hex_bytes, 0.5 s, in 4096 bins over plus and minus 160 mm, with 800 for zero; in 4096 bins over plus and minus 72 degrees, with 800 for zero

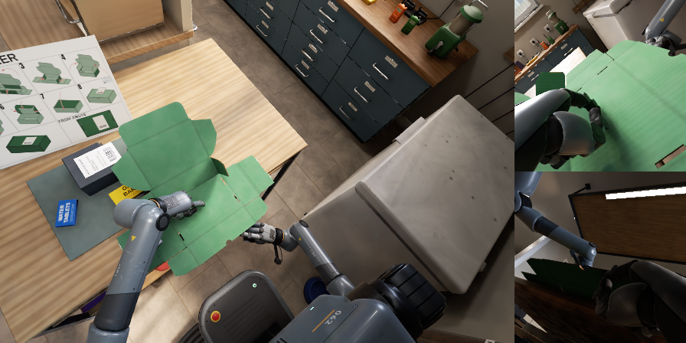R 121 921 167, -97 21 12, -21 -98 2, 0, tips 35 78 94, 30 110 121, 6 40 65, -13 37 59. L -81 840 216, 7 100 5, -79 8 -61, 0, tips 35 -77 94, 30 -110 120, 6 -40 64, -13 -38 59. Base. Camera 1645, 18 89 41, 98 -20 0

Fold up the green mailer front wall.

65BB9B88C94F75D83FFFF8008008008068147F3800800800800800800800800800800800800FFF8008008007FF80C803800800800800800800800800800
